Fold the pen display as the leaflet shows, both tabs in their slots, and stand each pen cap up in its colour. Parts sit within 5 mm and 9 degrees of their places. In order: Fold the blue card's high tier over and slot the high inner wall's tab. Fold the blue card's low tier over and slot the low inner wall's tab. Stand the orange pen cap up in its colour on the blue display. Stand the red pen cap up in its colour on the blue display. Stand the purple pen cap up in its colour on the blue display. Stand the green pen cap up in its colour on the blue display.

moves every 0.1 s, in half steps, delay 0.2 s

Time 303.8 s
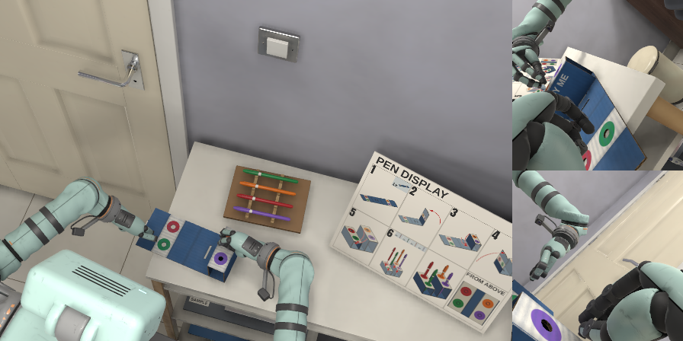C563 R493897407446577534436436542000t512535604i518543605m503541605e525879313 L444913417523597509409518539028t513489591i513433592m505463562e364871372

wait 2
R499502498
R501512497
R503516496
R503514496
R501514497t501505498i499495498m501498499
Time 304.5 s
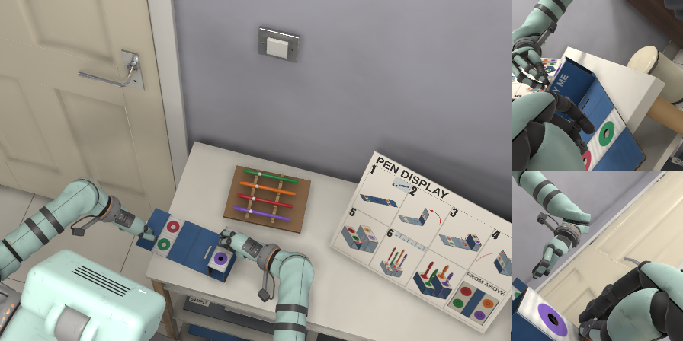C563 R493899407446577534436436542000t513536604i518543605m503541605e525880313 L444913417523597509409517539028t513489591i513433592m505463562e364871372

R502514499t501508496i499491496m501496498
R502514499t501509496i498488495m501493498
R502516499t500503499i499492497m500495499
R501516497t500500501i498494498m500496499
Rm500495499
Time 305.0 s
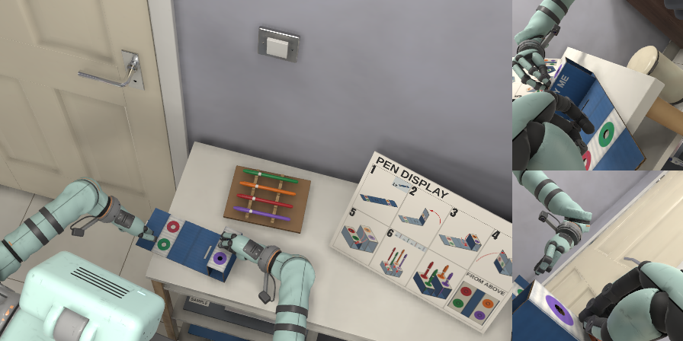C563 R494900407445576535436435541000t513541602i518544606m504543605e524880313 L443913417523597509409517539028t513489591i513433592m505463562e364871373

R500516500
hold
Rt501499500
R502518499
R505518497
R507518496
R510518497
R510518497
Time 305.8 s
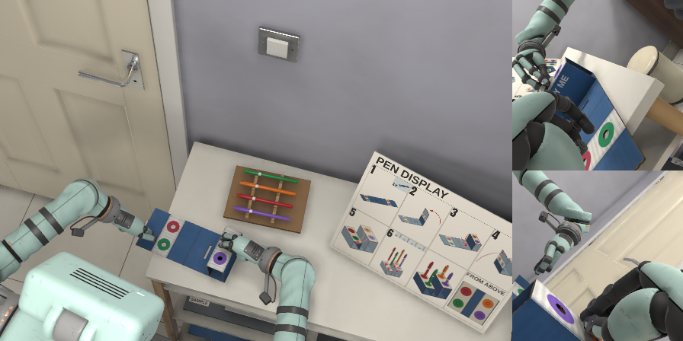C563 R494900407445576536436435541000t512542602i518546606m503544606e524880313 L443913417523597509409517539028t513489591i513433592m505463562e364871373

hold
hold
hold
R506518499
R508520498
hold
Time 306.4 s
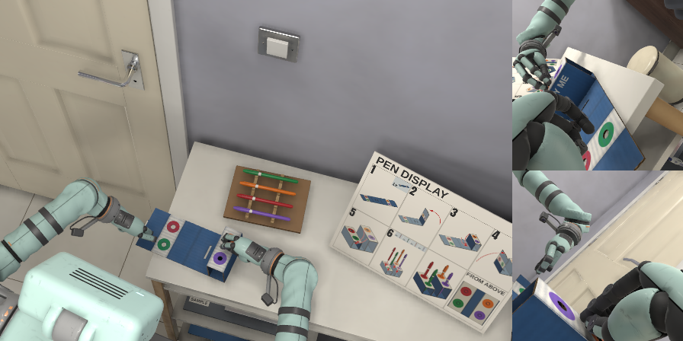C563 R495901406445576536436435541000t512543601i518546606m504548608e525880313 L443913417523597509409518539028t513489591i513433592m505463562e364871373

hold
hold
R506518499
R508520498
R509520500
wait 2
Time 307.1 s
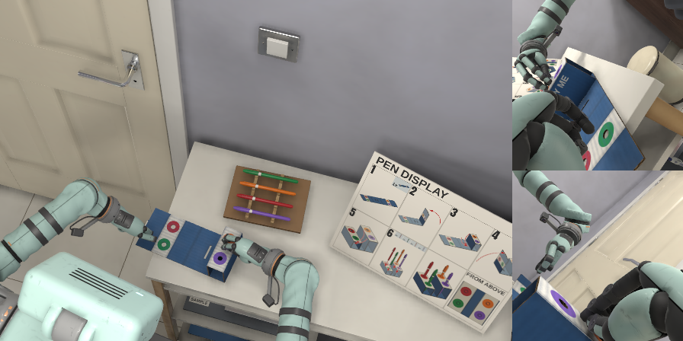C563 R496901406445575536436434541000t511544601i518546606m504550609e525880312 L443913417523597509409518539028t513489591i513433592m505463562e364871373

hold
R508520498
R511520499
hold
hold
hold
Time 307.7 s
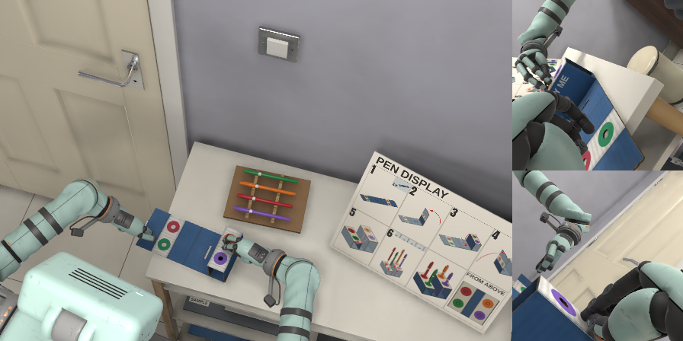C563 R497901406445575536437434541000t511544600i518547607m503552610e526880312 L443913417523597509409518539028t513489591i513433592m505463562e364871373

hold
R505520497
R507520496
hold
R506520499
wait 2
R504520498
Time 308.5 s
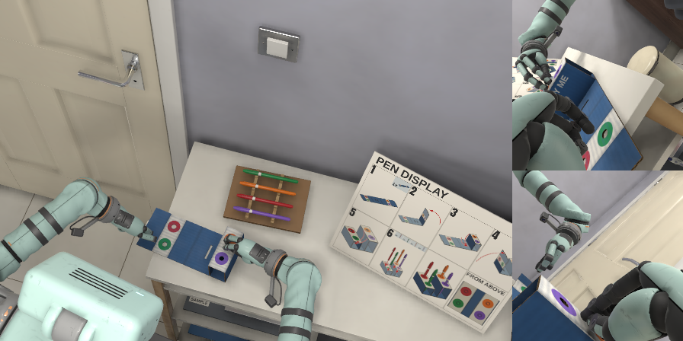C563 R497901405445575536437434541000t511544600i518547607m503552610e526879312 L443913417523597509409518539028t513489591i513433592m505463562e364871373

R500522500
R496522502
R496522502
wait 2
L508516503500498500500
L513534500
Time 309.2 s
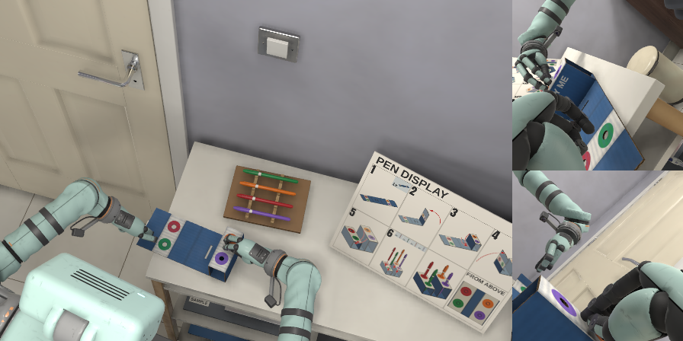C563 R497901405445575536437434541000t511544600i518547607m503552610e526879312 L444913417523597509409517539028t513489591i513433592m505463562e364871373

L511530499
L507520501
L507512501
L511504499
L510500497
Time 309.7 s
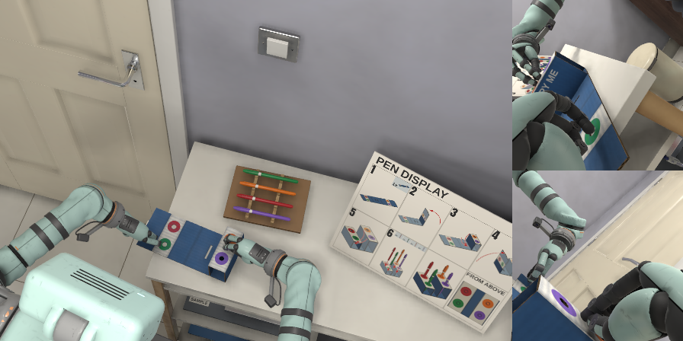C563 R497901405445575536437434541000t511544600i518547607m503551609e526880312 L445918417523597510409517538028t513489591i513433592m505463562e367873371

L508498498t499500500
hold
L504496500
L505492502502500504500
L505492502503500505500t499498499
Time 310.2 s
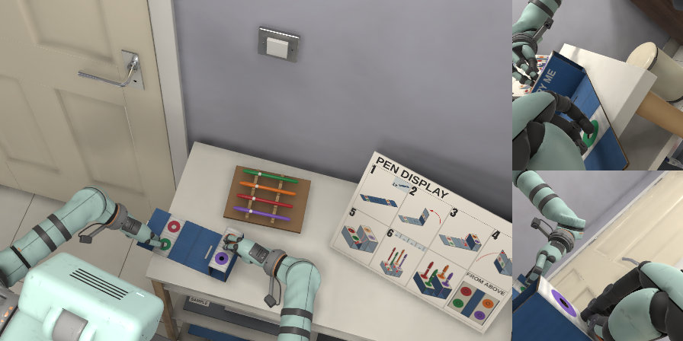C563 R497901406445575536437434541000t511544600i518547606m503551609e526879312 L447920416523597510409517538030t513490591i513433592m505463562e368874371

L504494500
hold
Lt500497498
hold
L504498503
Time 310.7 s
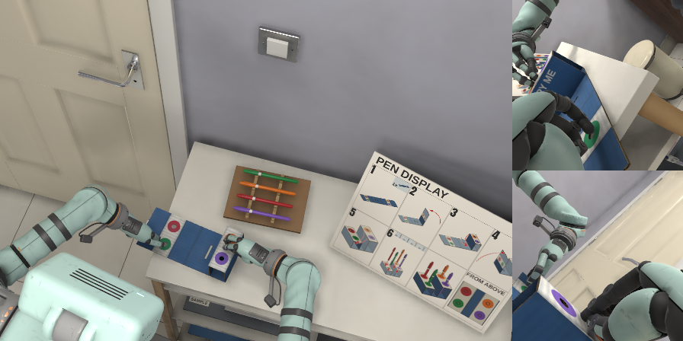C563 R497901406445575536437434541000t511544600i518547606m503551609e526880312 L447918416520597511409515538029t512490591i513433592m505463562e368873372

L496498505498500496500
L489500506497500495500
L494504505
L499506503t500502501
L506504499
L511504499
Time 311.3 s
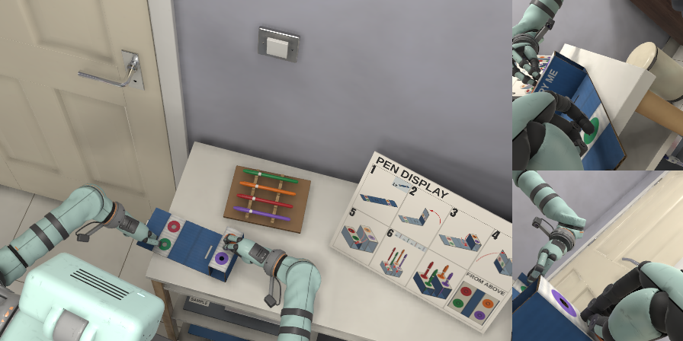C563 R497901406445575536437434541000t511544600i518547606m503551609e526880312 L445919417523597510409517538026t513487590i513433592m505463562e367873371

L511500499
L510498497
hold
L504496500t500499499
L507490501502500508500e504500503
